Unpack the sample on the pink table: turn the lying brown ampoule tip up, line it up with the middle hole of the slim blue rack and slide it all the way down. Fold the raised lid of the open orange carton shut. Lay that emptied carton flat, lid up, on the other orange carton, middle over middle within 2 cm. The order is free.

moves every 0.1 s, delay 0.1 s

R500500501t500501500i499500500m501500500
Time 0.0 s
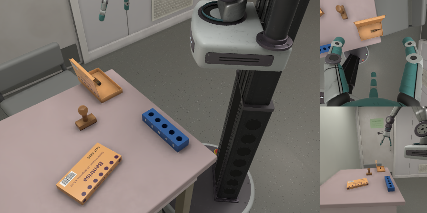C545 R459595448469595501501499600119t500431623i559534623m441534623e520504447

R500501502501498500500t500503501i496498502m504498502
R499504502502494500500t500507502i491495503m509495503
R497507503503490499500t500504501i495497502m505497502
R495509503504486498500t500512503i484491504m516491504
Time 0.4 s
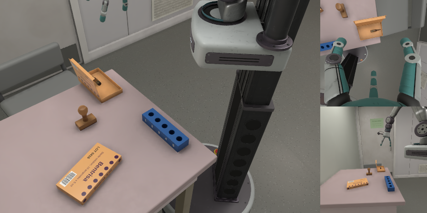C545 R458596448469595501495497600113t500436625i554531625m446531625e520504447

R494511504505483498500t500501499i501501498m499501498
R494512504505482499500i503502497m497502497
R494512504505482499500t500498497i506504496m494504496
R494511504505482499500t500502499i501501498m499501498
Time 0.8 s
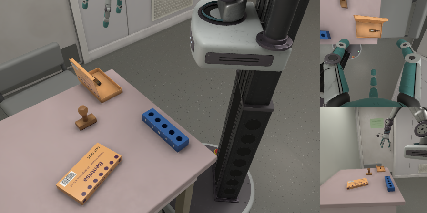C545 R456601449471596501472490595107t500439624i552530625m448530625e514507447

R494511504505482499500t500505499i498499499m502499499
R494512504505482499500t500505500i497498500m503498500
R495512504505482498500t500504500i497498500m503498500
R495511504505481498500i496498500m504498500
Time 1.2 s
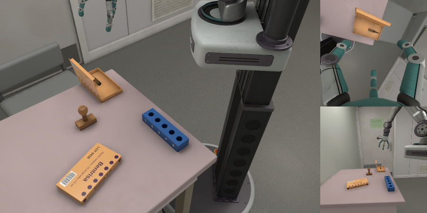C545 R453606450473596501448484584101t500444623i550529623m450529623e509509448

R494511504505481499500
R494511504505482499500t500503500i496498500m504498500
R495511504504482499500t500502500i496498500m504498500
R495512504504482498500t500497500i496498500m504498500
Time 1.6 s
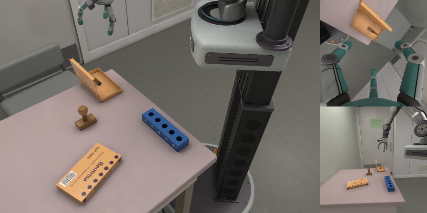C545 R450611451475597502427480565093t500447623i546527623m454527623e504513448

R495512504504482498500i496498500m504498500
R494511504504482499500i496498500m504498500
R495511504504482499500i496498500m504498500
R495512504504482499500i495497500m505497500
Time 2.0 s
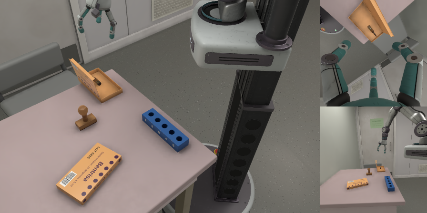C545 R448616452477597502412478542089t500443623i542524623m458524623e499516449

R494512504504482498500
R494512503504481498500i495497500m505497500
R495512503504481498500
R495513504503482498500i496498500m504498500
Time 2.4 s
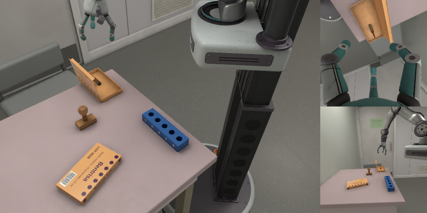C545 R445621453479598502403479516081t500443623i537521623m463521623e494521450

R495514504503482498500i496498500m504498500
R494515504503482498500i495497500m505497500
R494516504503482497500
R495517504502482496500i495497500m505497500
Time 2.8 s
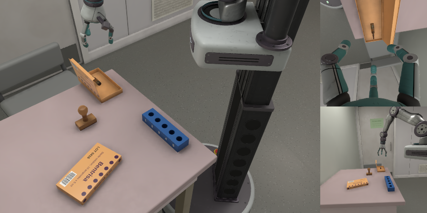C545 R443628454483598502402483489075t500443623i532519623m468519623e489526451

R495519504502483496500i495497500m505497500
R495521504502483495500
R495526504501484493500i495497500m505497500
R494532503500485491500i495497500m505497500
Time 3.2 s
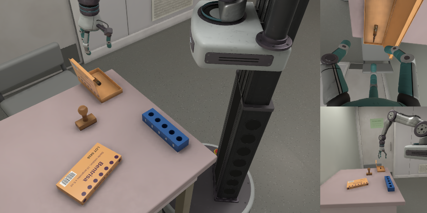C545 R440636456490599501407491464067t500443623i528516623m472516623e484534452

R495537503499488489500i495497500m505497500
R495538503499491488500i495497500m505497500
R496532503499493490500t500514500i493496498m507496498
R498522502499496494500t500527498i481489490m519489490
